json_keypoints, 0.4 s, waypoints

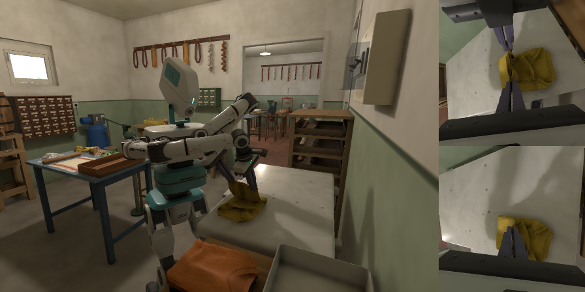R 455 175 982, -11 40 -91, 32 -85 -41, 5. L 341 133 987, 25 50 -83, 32 -85 -41, 4. Base. Camera 1124 -415 1388, -82 51 -24, 53 85 -1
{"right": {"points": [468.9, 127.2, 1091.6, 451.3, 185.3, 987.4, 459.2, 164.2, 977.2]}, "left": {"points": [311.3, 73.4, 1086.8, 345.0, 122.6, 982.0, 337.1, 143.4, 992.0]}, "base": [0.0, 0.0, 0.000]}

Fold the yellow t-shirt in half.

{"right": {"points": [471.4, 120.4, 1086.0, 452.6, 181.1, 983.3, 461.2, 158.9, 972.1]}, "left": {"points": [314.8, 65.6, 1081.8, 347.7, 115.4, 976.9, 339.1, 137.5, 987.9]}, "base": [0.0, 0.0, -0.001]}
